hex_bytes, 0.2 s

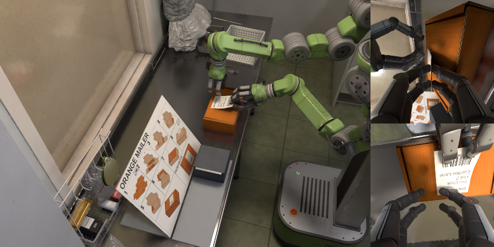R 86 1094 1154, -2 100 1, -39 0 -92, 28, tips 18 -22 147, 18 22 147, -18 22 147, -18 -22 147. L 152 1097 1080, -89 44 14, 42 89 -17, 0, tips 18 3 146, 18 -9 145, -18 -7 146, -18 5 145. Base. Camera 1998, -4 75 66, 100 5 0

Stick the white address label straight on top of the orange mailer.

7F099F82F800800800C6E800800800800800800800800800800800800800800800800800800FFF800800800800800800800800800800800800800800800
